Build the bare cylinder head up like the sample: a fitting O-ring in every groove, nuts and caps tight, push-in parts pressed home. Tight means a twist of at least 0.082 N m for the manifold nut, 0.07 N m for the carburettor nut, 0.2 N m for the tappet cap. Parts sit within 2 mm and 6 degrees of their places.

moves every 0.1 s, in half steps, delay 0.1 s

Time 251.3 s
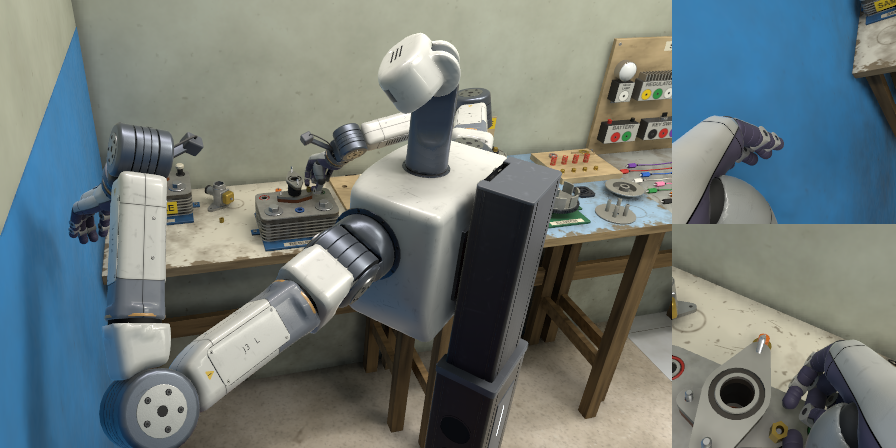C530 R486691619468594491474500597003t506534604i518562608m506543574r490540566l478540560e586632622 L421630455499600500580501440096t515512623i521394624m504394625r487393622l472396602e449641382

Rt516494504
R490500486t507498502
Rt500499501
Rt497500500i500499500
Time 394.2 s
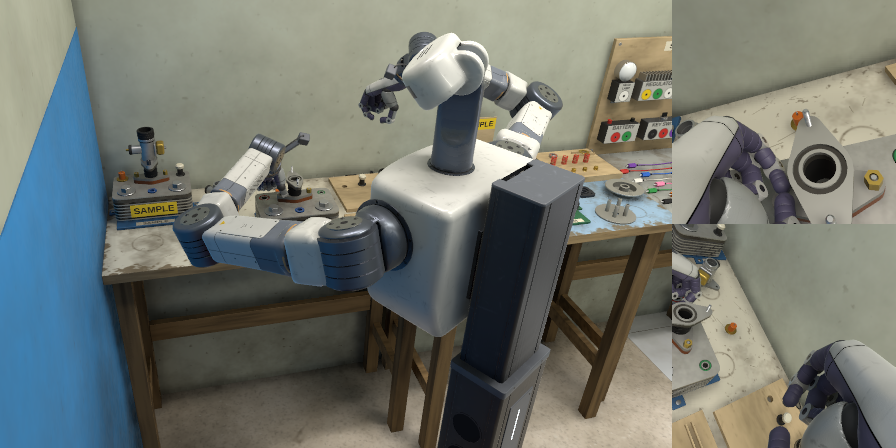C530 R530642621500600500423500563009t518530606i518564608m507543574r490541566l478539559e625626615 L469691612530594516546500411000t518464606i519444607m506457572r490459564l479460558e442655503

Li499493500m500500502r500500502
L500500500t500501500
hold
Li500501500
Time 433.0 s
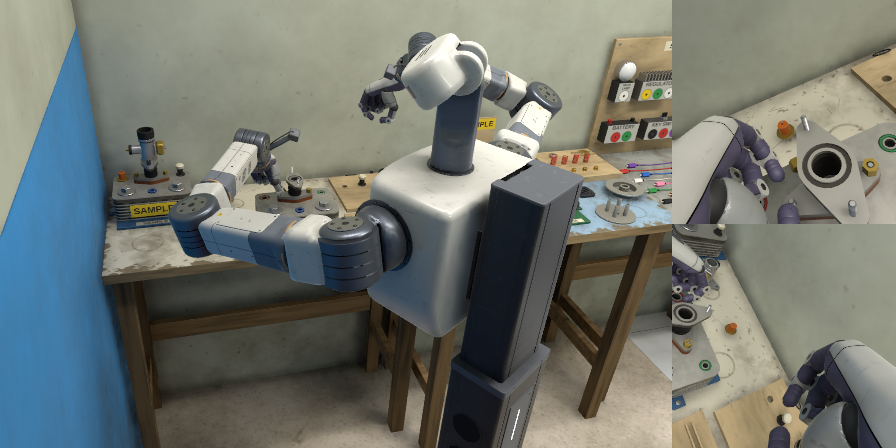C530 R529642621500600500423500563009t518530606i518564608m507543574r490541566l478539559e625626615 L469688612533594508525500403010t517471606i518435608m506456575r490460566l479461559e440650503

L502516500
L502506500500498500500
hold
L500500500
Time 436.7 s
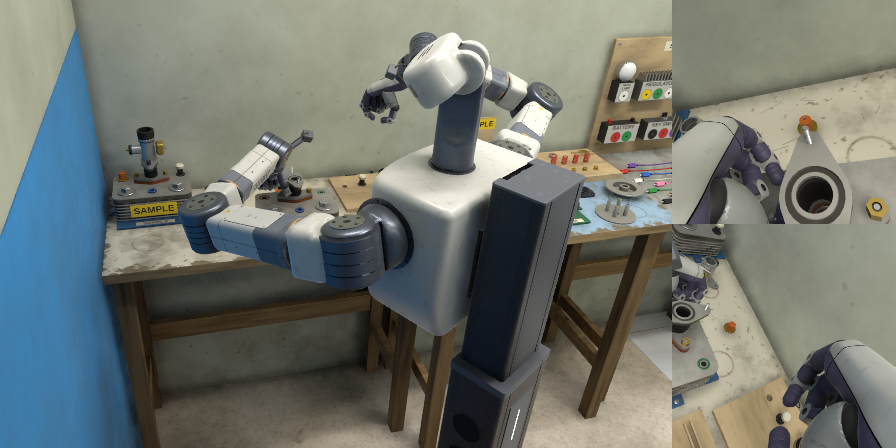C530 R531642622500600500423500563009t518530606i518564608m507543574r490541566l478539559e625626614 L469691616529594517553499415005t518467606i518438608m506457574r490460566l479461559e442651506

L505504460500530500500t494501500
L544504493500532500500
L551502525500532500500t499500500
L529500544500532500500i500502499
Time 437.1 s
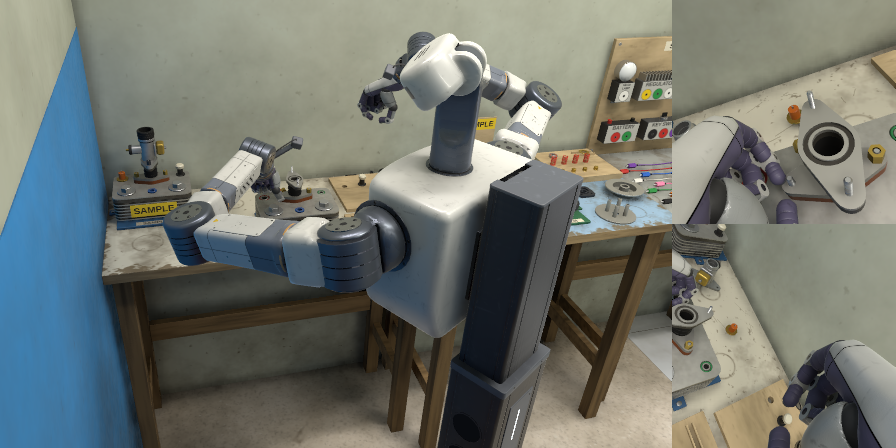C530 R529642621501600500422500563009t518530606i518564608m507543574r490541566l478539559e625626615 L471691610532594511532500405006t517467606i517436609m506457574r490460566l479461559e440652503

L485498538500530500500t501500500
L451498516500530500500
L446502493500530500500
L463504467502530500500t498498499
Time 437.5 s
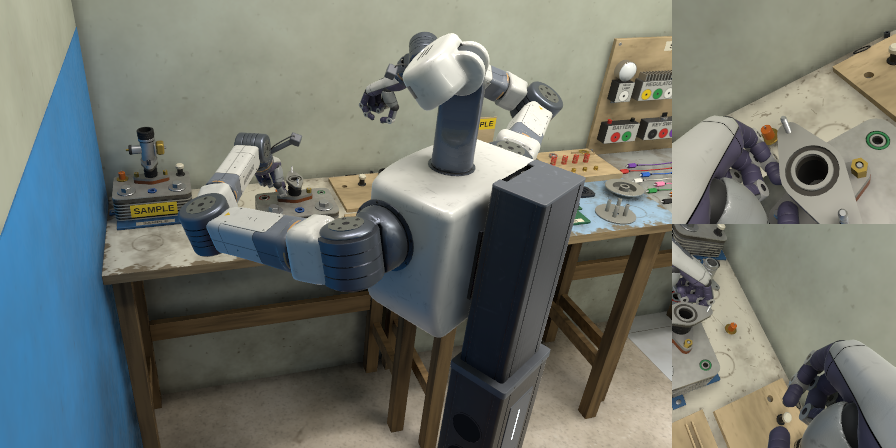C530 R530642621500600500423500563009t518530606i518564608m507543574r490541566l478539559e625626615 L470691615534594504513500401007t520469607i518438608m506457574r490460566l479461559e444652508

L493508460500522500500t494498499e482506475
L524504470t493500499
L541500495500498500500t498502500i500498500
L516498515500482500500
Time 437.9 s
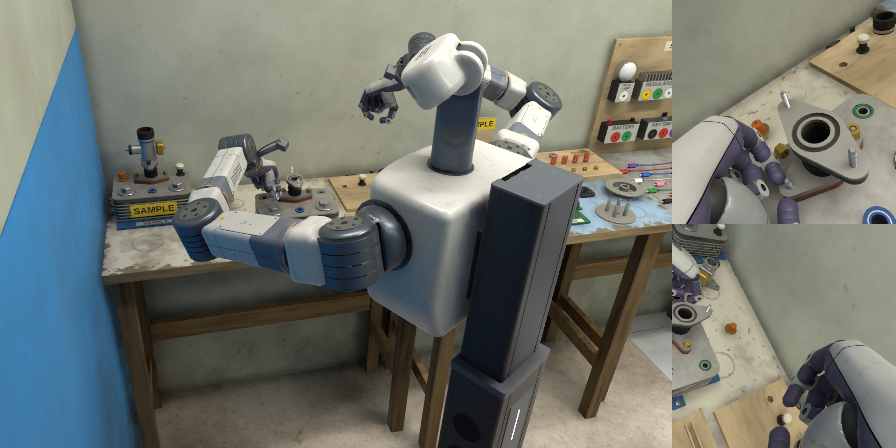C530 R529642621501600500422500563009t518530606i518564608m507543574r490541566l478539559e625626615 L468691609534594499498500400005t518467606i518437608m506457574r490460566l479461559e442653504

L490498521500476500500i500500499
Lt500501500
hold
hold
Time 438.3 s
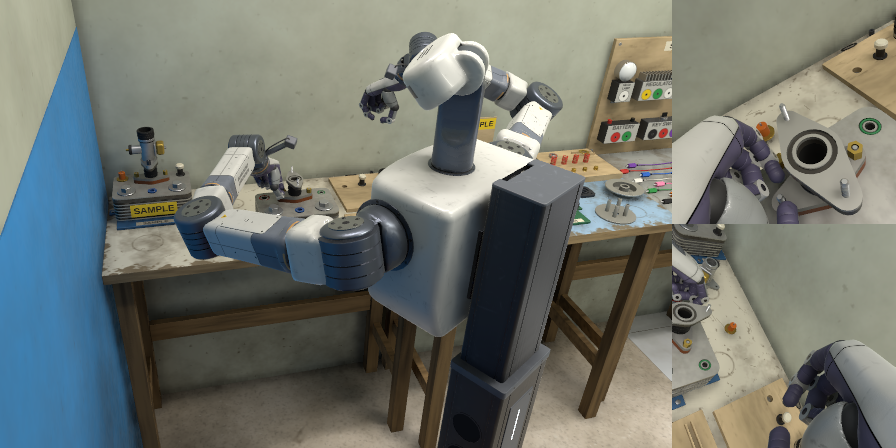C530 R530642621500600500423500563009t518530606i518564608m507543574r490541566l478539559e625626615 L469691612534594503509500400007t517469606i518436607m506457574r490460566l479461559e442652505

hold
hold
hold
L498500500500494502500
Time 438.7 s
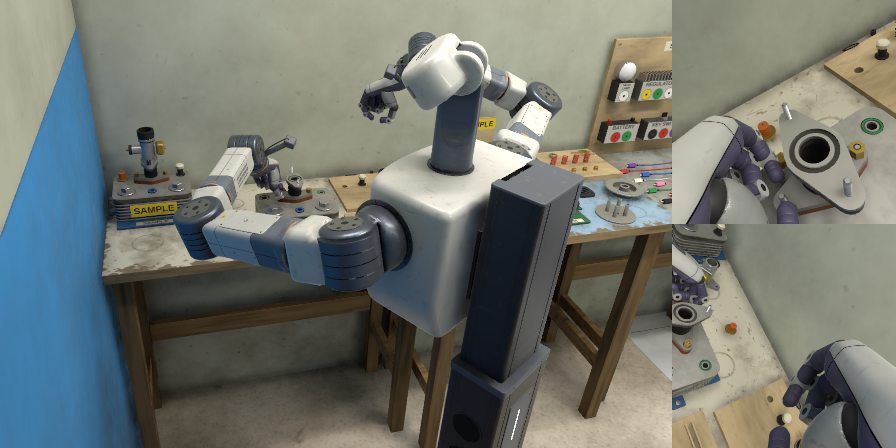C530 R530642621500600500423500563009t518530606i518564608m507543574r490541566l478539559e625626615 L469691612534594503509500400008t517469606i518436607m506457574r490460566l479461559e442652505

L498500500500488502500
L500500500500482502500
L500502498498476502500
L502500498498470502500
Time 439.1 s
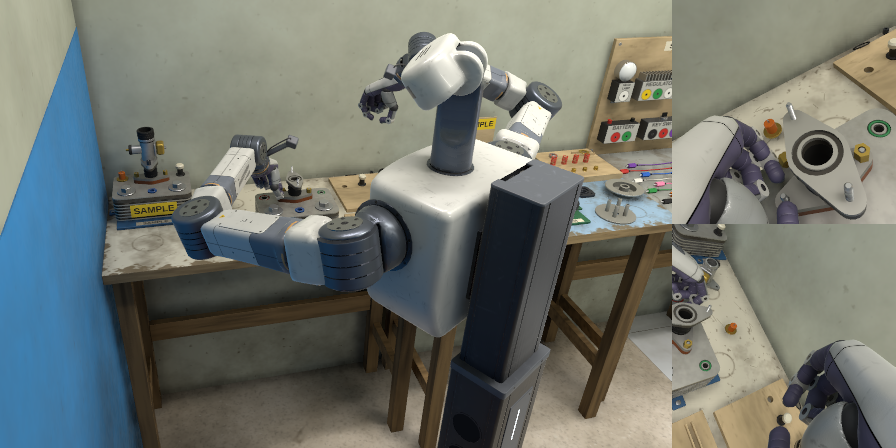C530 R529642621500600500423500563009t518530606i518564608m507543574r490541566l478539559e625626615 L469691612533594506516500401008t517469606i518436607m506457574r490460566l479461559e441651504

L500500498500464502500
L500500500500462502500e496490497
L500500500500462500500
L500500500500462500500
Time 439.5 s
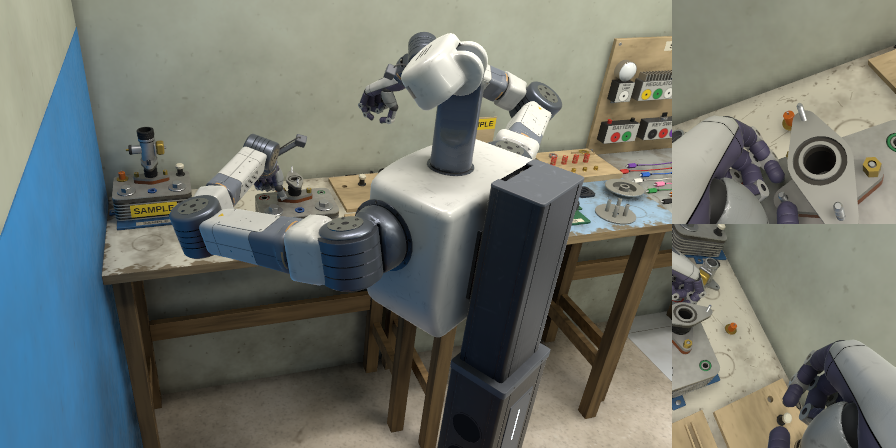C530 R529642621500600500423500563009t518530606i518564608m507543574r490541566l478539559e625626615 L469691612529595513542500409008t517469606i518436607m506457574r490460566l479461559e441650504

L500500498502462498500
L500500498502466498500
L500500500500472498500
L502500500500478498500
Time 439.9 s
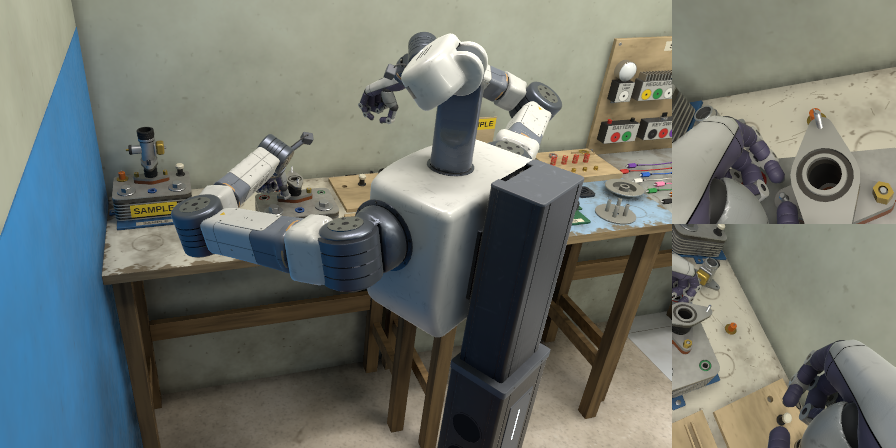C530 R530642621500600500423500563009t518530606i518564608m507543574r490541566l478539559e625626615 L469691612526594521561500421008t517469606i518436607m506457574r490460566l479461559e441651504

L500500500500484500500t500495500i500504500
L500500500500492500500
Li500504500
Li500504500
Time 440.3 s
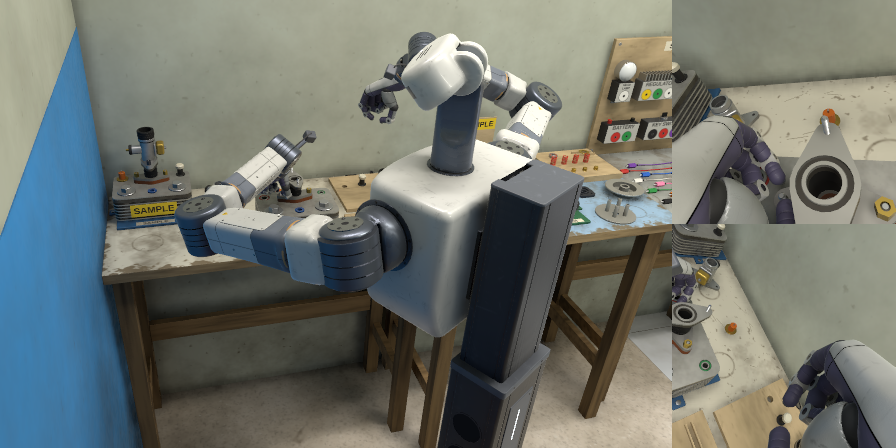C530 R530642621500600500423500563009t518530606i518564608m507543574r490541566l478539559e625626615 L469691612524594524570500429002t517465606i518439608m506457574r490460566l479461559e442651506

L500502500500502500500t500503500i500504500
Lt500504500i500504500
L498500500500504500500i500504500
L498500500500516500500i500504500e493488495
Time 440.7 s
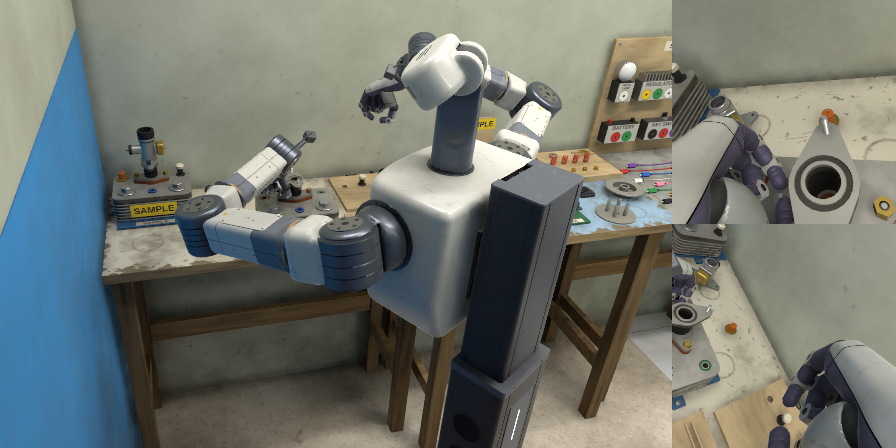C530 R529642621500600500423500563009t518530606i518564608m507543574r490541566l478539559e625626615 L469691612524594524569500428002t517467606i518443608m506457574r490460566l479461559e442651505

L498500500500530500500i500504500
L500500502500536500500t500497499i500501499
L500500502500536500500t501491497i501506496m500499498r500499498l500500498
L500500500500524500500t502486493i503510492m500500497r500500497
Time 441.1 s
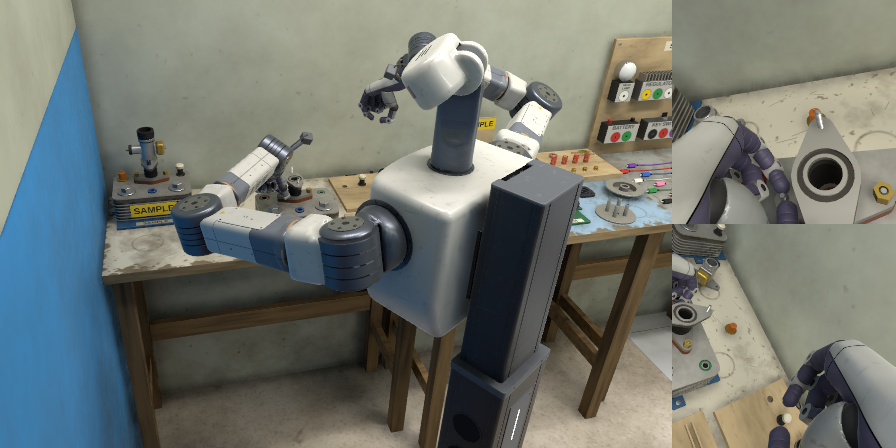C530 R529642621500600500423500563009t518530606i518564608m507543574r490541566l478539559e625626615 L469691612529594518554500416000t517467606i519446608m506457574r490460566l479461559e441650504

L500498500t502484492i503514491m500500497l500500497
L500498500500502498500m500500497r500500497
Lt502485491i504515490m500500497r500500497l501499498
Lt502484490i504516489m500500497r500500497l501499498
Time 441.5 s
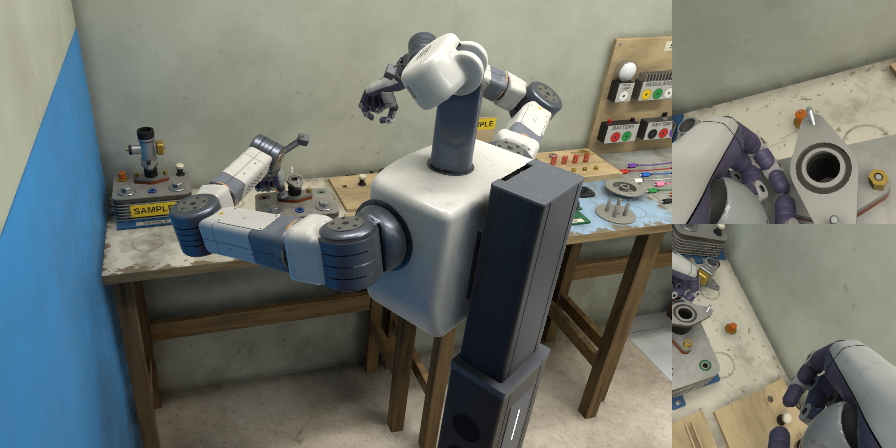C530 R529642621500600500423500563009t518530606i518564608m507543574r490541566l478539559e625626615 L469691612530594516547500412000t518463606i519447608m506457570r490460562l479461556e440650503

Lt501488493i503513492m500500497r500500497l501499498
Lt501493496i502508495m500500497l500500498
Lm500500497r500499497l500500498
Lt500493496m500500497l500500498
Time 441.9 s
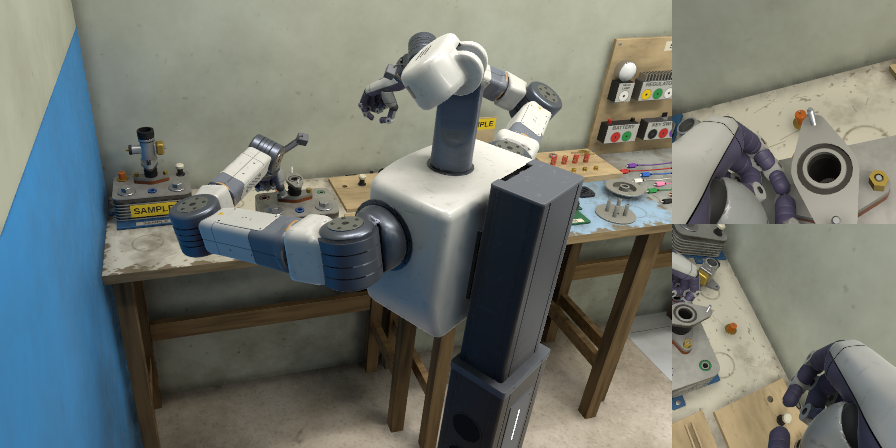C530 R529642621500600500423500563009t518530606i518564608m507543574r490541566l478539559e625626615 L469691612530594516547500412000t518464606i520448608m506456566r491460559l479460554e440650503

Lt500497498i498503498m500500499r500500499l500500499
L496502499500500502500t500501501i498496503m500500502r500501502l500500501
Lt501504501i499494503
Lt500506501i499492502
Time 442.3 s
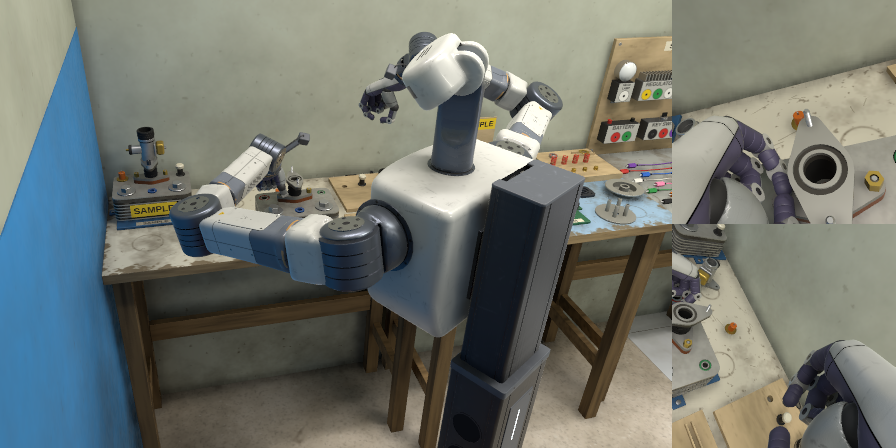C530 R530642621500600500423500563009t518530606i518564608m507543574r490541566l478539559e625626615 L470691612530594516547500412000t518462605i520451606m506457565r491460558l479460553e440650503

Lt500510500i499485501m500500502r500500502l500500502
Lt500505501i498488500m500500505r500499503l500501504
Lt500502500i499493500m500500506r499499503
Li499499500m500500505r499499503l500501504
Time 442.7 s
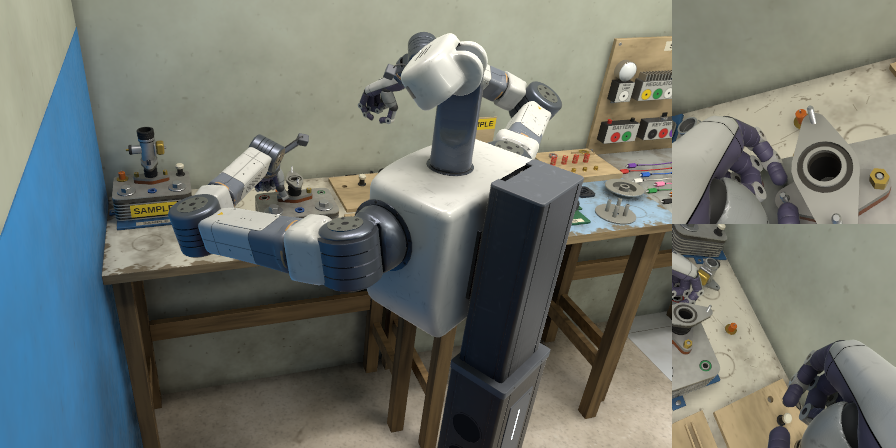C530 R529642621500600500423500563009t518530606i518564608m507543574r490541566l478539559e625626615 L469691612530594516547500412010t518471606i519437608m506457568r491460561l479460555e440650503

Lm500500503r500500502l500500502
Lr500500502
Lm500500501r500500502l501500501
hold
L500494500
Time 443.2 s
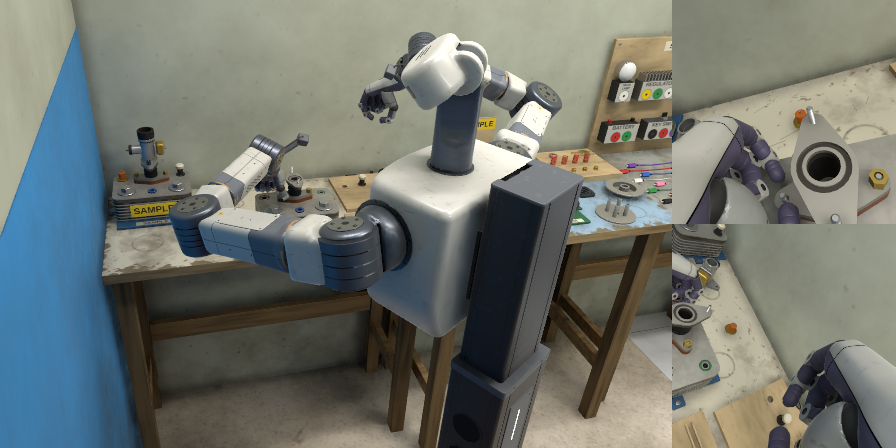C530 R529642621500600500423500563009t518530606i518564608m507543574r490541566l478539559e625626615 L469691612530594516547500412009t518470606i518436608m506457574r490459565l479461559e440650503

L496484499
L494476497
L494474497
L496480497
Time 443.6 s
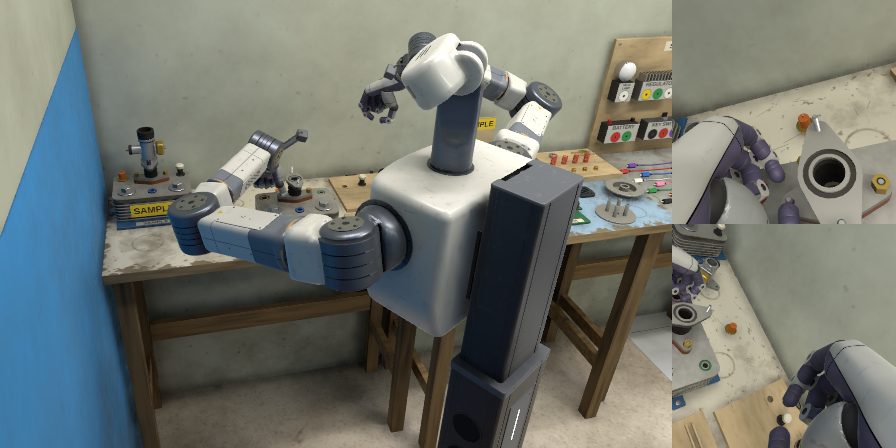C530 R529642621500600500423500563009t518530606i518564608m507543574r490541566l478539559e625626615 L468688612530594516547500412009t518470606i518436608m506457574r490459566l479461560e440648503

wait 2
L500500500
hold
L500500500500502500500
L502504500500506500500
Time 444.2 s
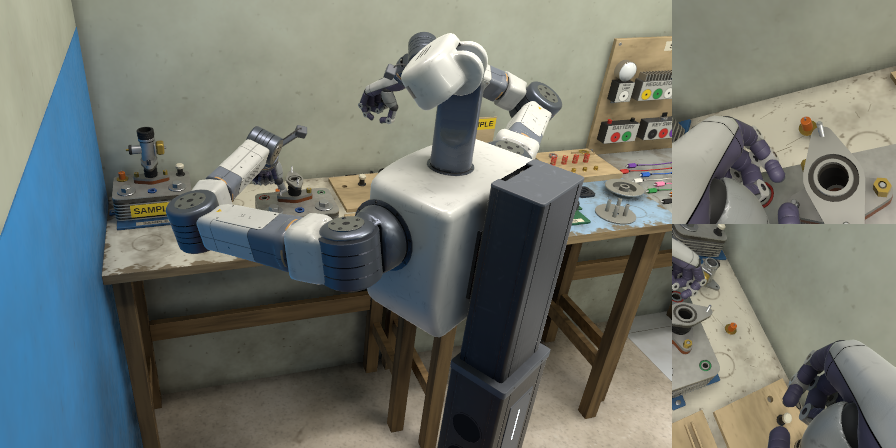C530 R529642621500600500423500563009t518530606i518564608m507543574r490541566l478539559e625626615 L468686612530594516547500412009t518470606i518436608m506457574r490459566l479461560e439647503

L504510503500512500500
L505518505500520500500
L505522505500526500500
L504520503500524498500
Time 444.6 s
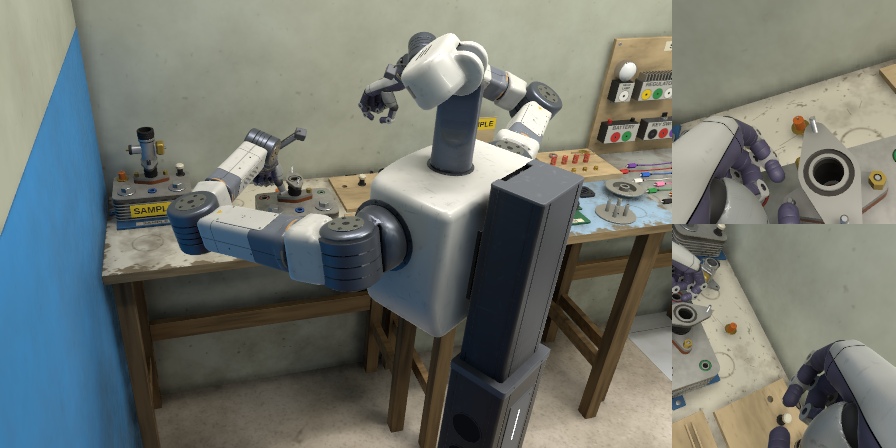C530 R530642621500600500423500563009t518530606i518564608m507543574r490541566l478539559e625626615 L469688612531594512537500407009t518470606i518436608m506457574r490459566l479461560e440649503

L502516502500518498500
L500508500500510500500
hold
L500500500
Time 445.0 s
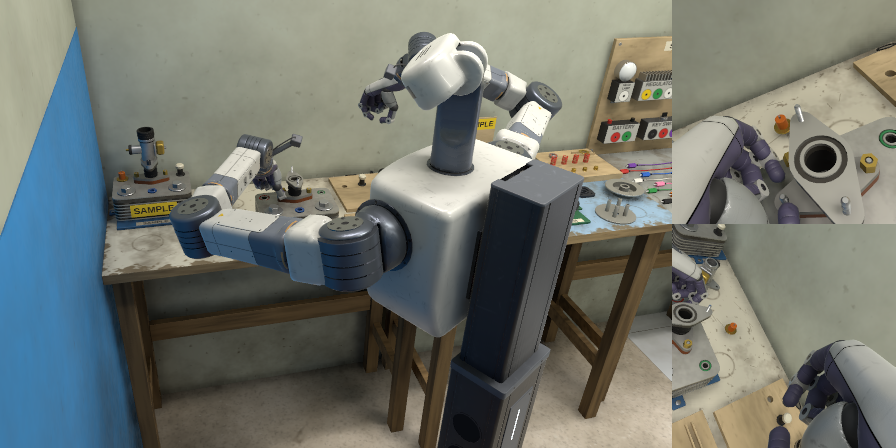C530 R529642621500600500423500563009t518530606i518564608m507543574r490541566l478539559e625626615 L469691612533594509527500404009t518470606i518436608m506457574r490459566l479461560e441651503

hold
hold
L500500500500506500500
L500500500500512500500
L500500500500520500500
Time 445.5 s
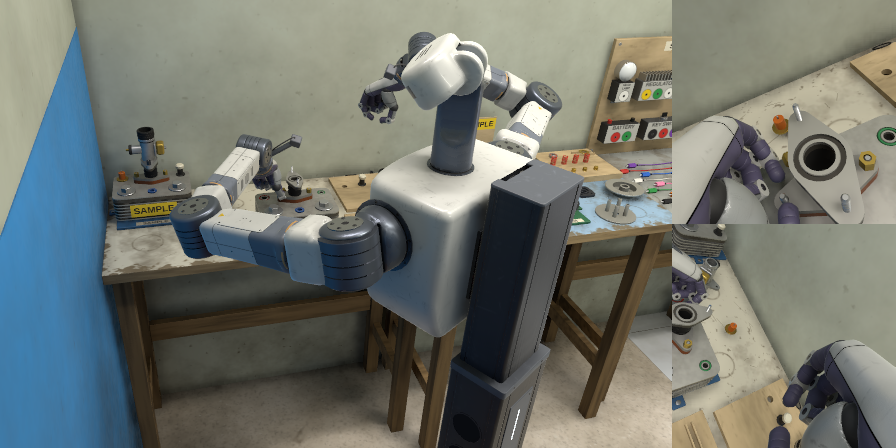C530 R529642621500600500423500563009t518530606i518564608m507543574r490541566l478539559e625626615 L469691612533594508524500403009t518470606i518436608m506457574r490459566l479461560e441651504

L500500500500526500500
L502500500500528500500e507498509
L502500502500528500500
L500500502500522500500
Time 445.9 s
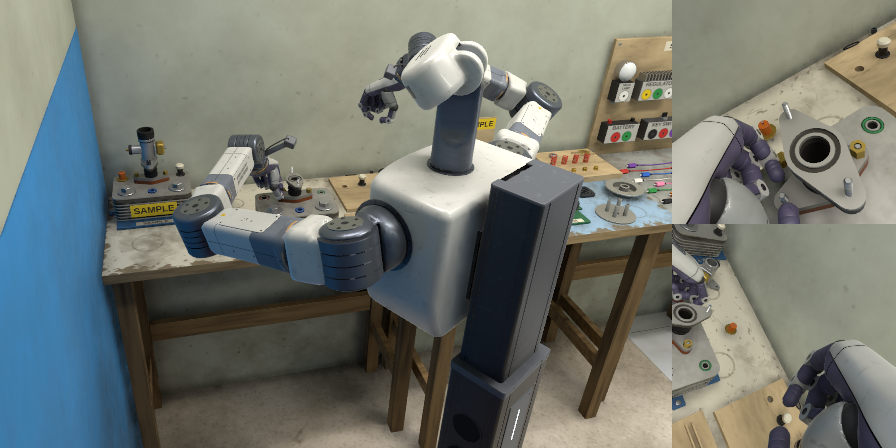C530 R529642621500600500423500563009t518530606i518564608m507543574r490541566l478539559e625626615 L469691612534594502507500400009t518470606i518436608m506457574r490459566l479461560e442651505

L502500500500516498500t500498500
L510500500t500496499i500504499m500500499l500500499
L518500501500504500500t500498500i500503500m500500501l500501500
L521502510t500495498i501505498m500500499r500500499l500500499
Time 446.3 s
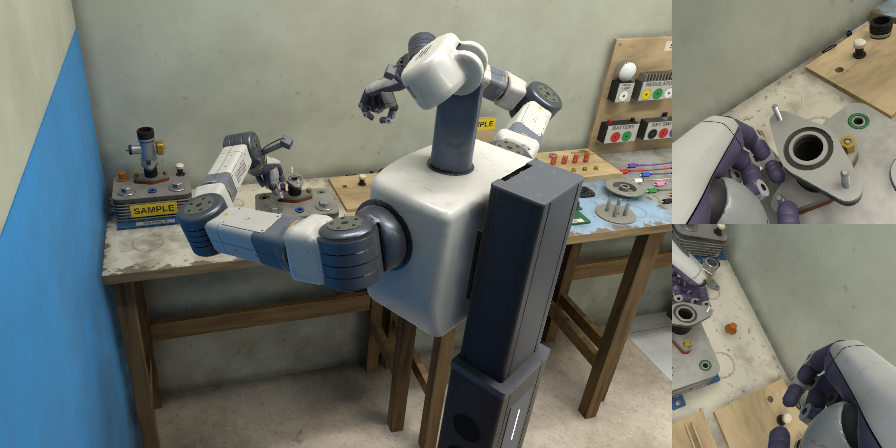C530 R529642621500600500423500563009t518530606i518564608m507543574r490541566l478539559e625626615 L471691612535594499497500400006t518468606i518437607m506457574r490459566l479461559e443651507

L511502518t500501501i500500501m500500501r500501500l500500501
L479500517t500497499i501504499m500500499r500500499l500499499
L452500506t499502501i499498501m500500501r500500501l500500501
L455500480
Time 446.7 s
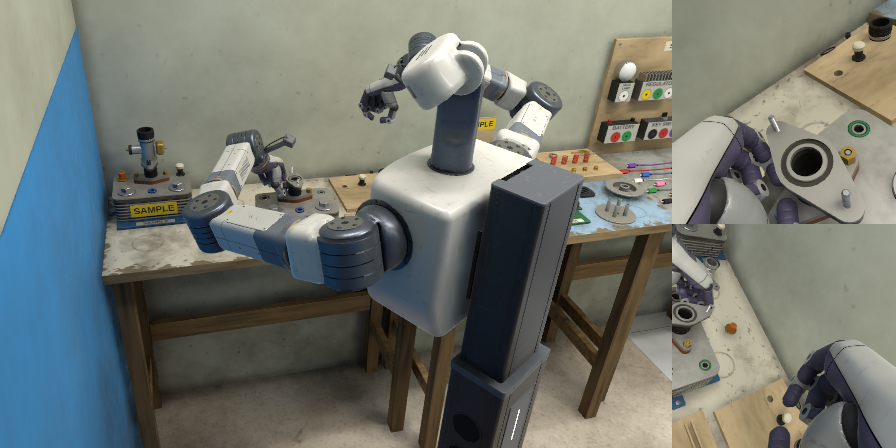C530 R530642621500600500423500563009t518530606i518564608m507543574r490541566l478539559e625626615 L471691615534594498496500400003t520466606i519441607m506457574r490460565l479461559e445651510

L471506458t495504501i499496501
L504508462t493507502
L537504484t495503501i500501500e492498490
L546498518t500496499i501504499m500500499r500500499l500500499
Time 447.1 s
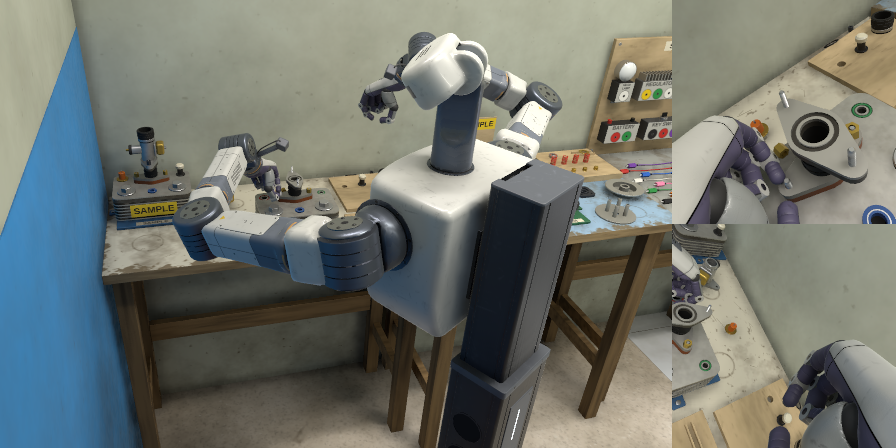C530 R529642621501600500422500563009t518530606i518564608m507543574r490541566l478539559e625626615 L469692609534594499497500400008t517470606i518436608m507457574r490460566l479461560e442652504

L523498541t501491496i501509496m500500497r500500497l501500497
L478500535t502487494i502511494
L449500512t500502501i499497502m500500501r500500501l500500501
L451500479l500500502
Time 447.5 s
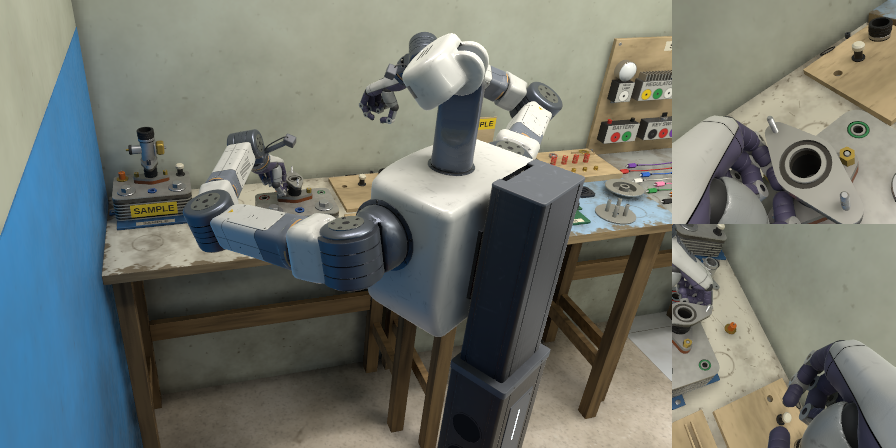C530 R530642621500600500423500563009t518530606i518564608m507543574r490541566l478539559e625626615 L469691615534594498496500400000t520460602i519446604m507457572r490460564l479461558e445651510

L477506457t497509505
L524502466t499504502
L553500487t500501500
L549498521500500500500
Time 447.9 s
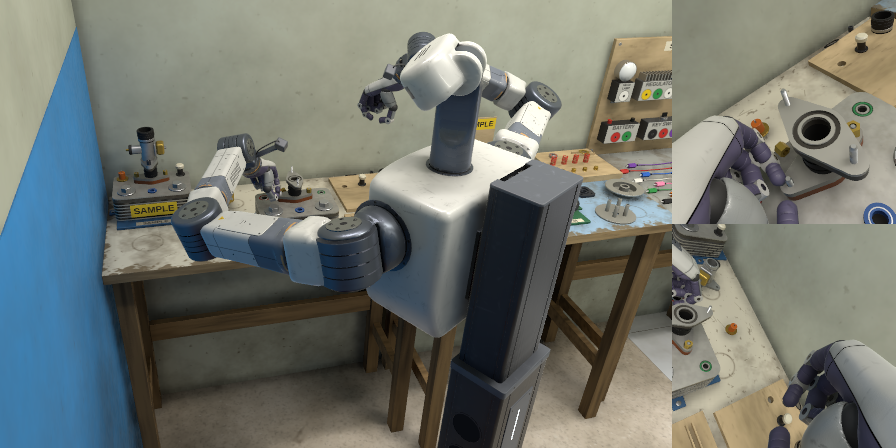C530 R529642621501600500422500563009t518530606i518564608m507543574r490541566l478539559e625626615 L468691609534594499497500400006t517468607i518437609m507457574r490460566l479461560e442652504

L524500539500498500500t500499500
L474498534500488500500e513486520
L449500512500478500500
L455500476500470500500
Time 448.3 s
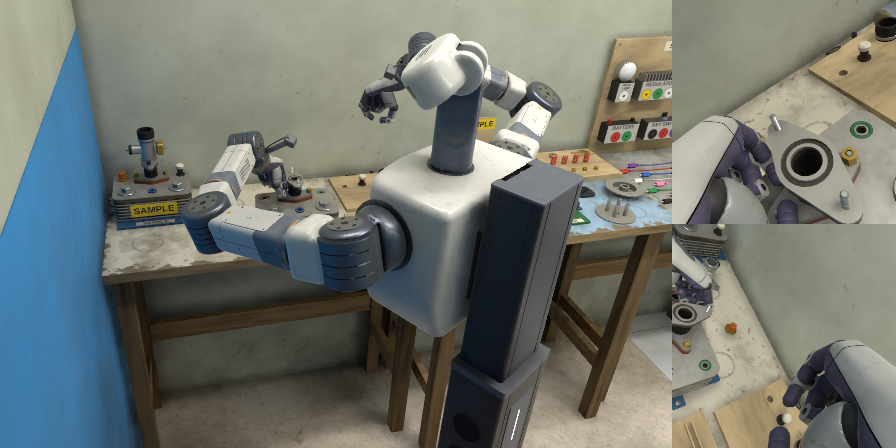C530 R530642621500600500423500563009t518530606i518564608m507543574r490541566l478539559e625626615 L470691615534594500502499400006t520469608i518439608m507457574r490460566l479461560e445651509

L475502455500468502500t495497498
L518504469500468500500
L551500501500470500500t499499499
L541498533500470500500
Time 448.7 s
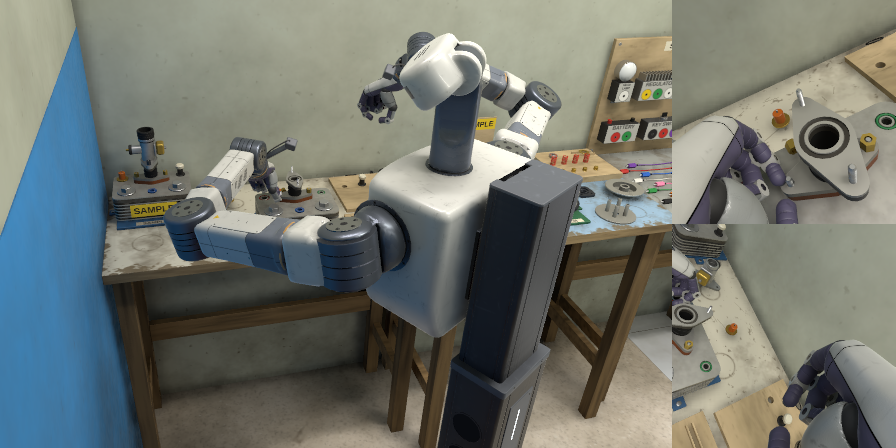C530 R529642621501600500422500563009t518530606i518564608m507543574r490541566l478539559e625626615 L469692609533594508524500403005t517467606i518437609m507457574r490460566l479461560e439650501

L509500544500470500500
L464500520500468500500
L445500487500470500500t502500500
L466500460500468500500e474494463
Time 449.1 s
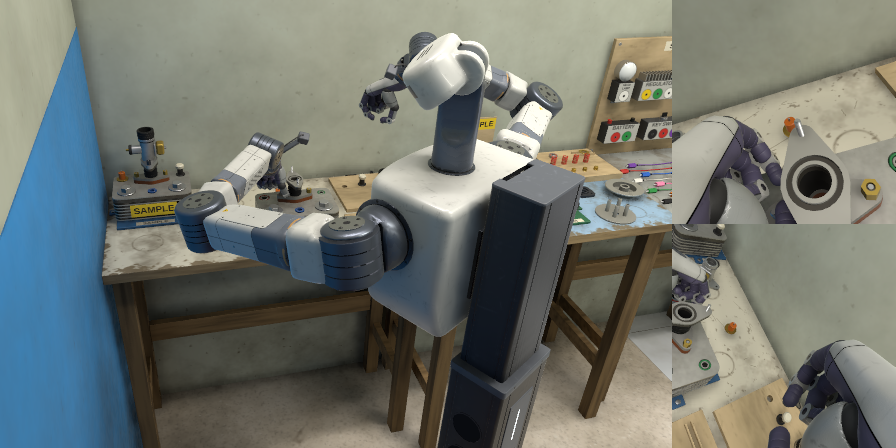C530 R530642621500600500423500563009t518530606i518564608m507543574r490541566l478539559e625626615 L469691615531594515544500410005t519468607i518438608m507457574r490460566l479461560e442649506

L496502453500470502500
L531504483500482500500t496498499
L548502518498496500500t499501500i500499499
L524502526498514500500
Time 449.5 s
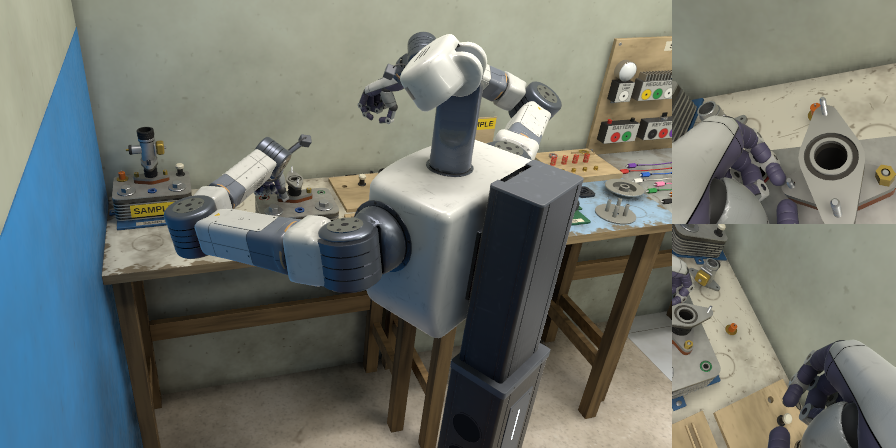C530 R529642621501600500422500563009t518530606i518564608m507543574r490541566l478539559e625626615 L470691610528594520558500418005t517467606i518437609m507457574r490460566l479461560e439649501

L489500514500524500500i500500499
L473498502500520500500t500501500
L484498497
hold
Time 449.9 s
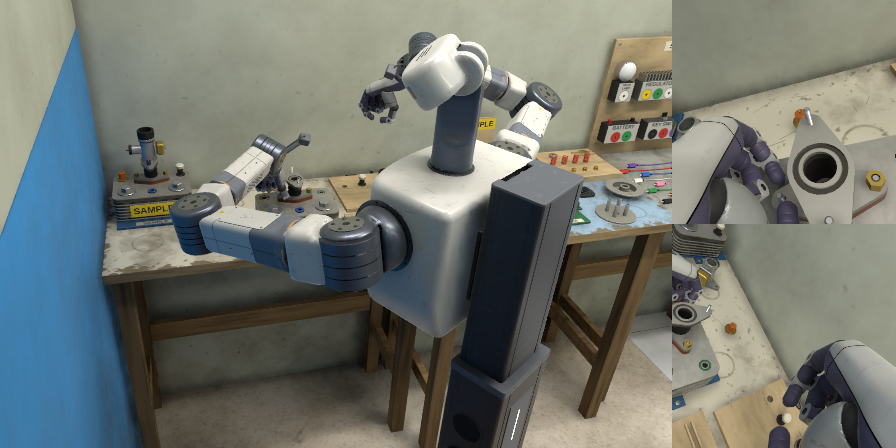C530 R529642621500600500423500563009t518530606i518564608m507543574r490541566l478539559e625626615 L469691612530594516548500412007t517469606i518437607m507457574r490460566l479461560e440649504

hold
hold
hold
L498500500502506500500
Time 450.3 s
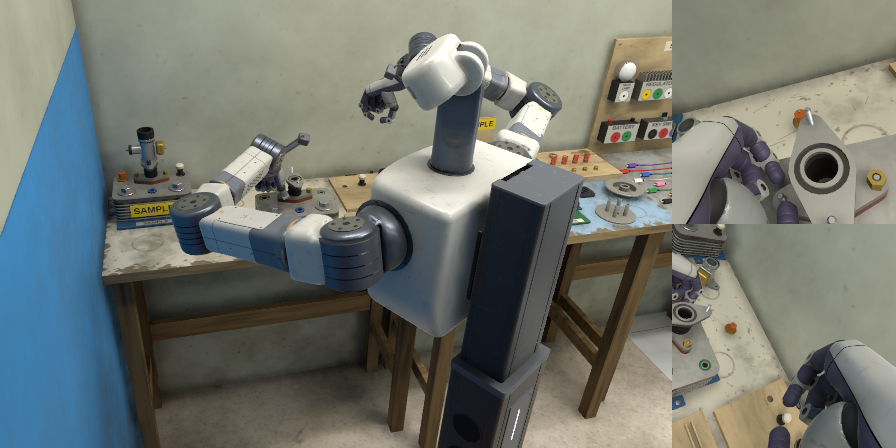C530 R530642621500600500423500563009t518530606i518564608m507543574r490541566l478539559e625626615 L469691612530594515547500412007t517469606i518437607m507457574r490460566l479461560e440649503

L500500502502512500500
L500500502500518500500
L500500500500524500500
L500500500500522498500
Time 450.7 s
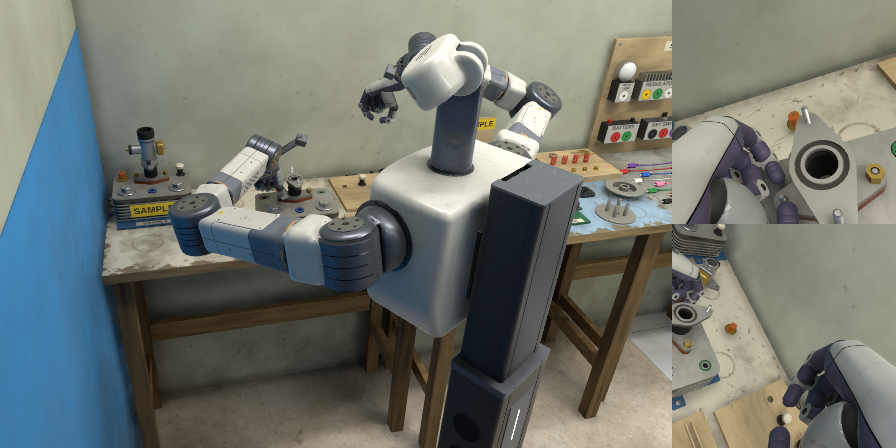C530 R530642621500600500423500563009t518530606i518564608m507543574r490541566l478539559e625626615 L469691612531594513539500408007t517469606i518437607m507457574r490460566l479461560e440649503

L498500500500516498500t500495500i500505500e500496502
L500500500500510500500
hold
L500500500500502500500i500505500
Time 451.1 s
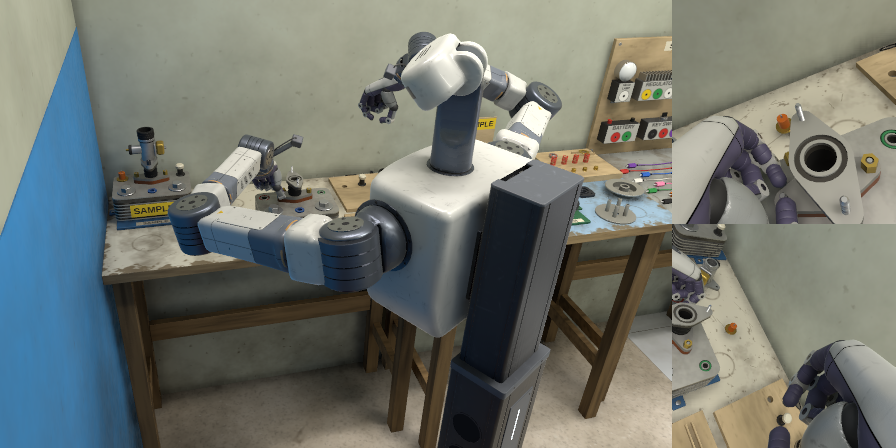C530 R529642621500600500423500563009t518530606i518564608m507543574r490541566l478539559e625626615 L469691612532594510529500404001t517465606i518441608m507457574r490460566l479461560e440649503

Lt500504500
L500500502500502500500t500504500i500505500
L500500500500504500500i500505500
L500500500500516500500t501496498i501503498l500500499
